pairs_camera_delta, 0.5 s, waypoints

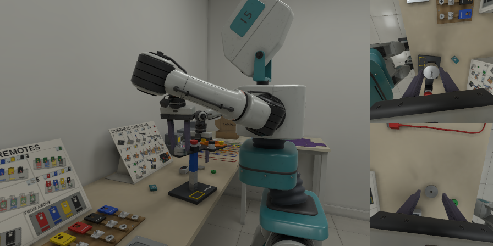R 93 216 1291, 1 99 12, 87 6 -50, 71. L -18 95 868, 5 96 28, -93 -5 36, 51. Base. Camera 429, 0 -99 -12

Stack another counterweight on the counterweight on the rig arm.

R: position x=+0 y=+26 z=+1 rotation rx=+0.0 ry=-0.1 rz=-0.1 | L: position x=+1 y=+0 z=+0 rotation rx=+0.1 ry=+0.0 rz=-0.6 grip=+15 | base forward=+0 left=+0 turn_left=+0.0
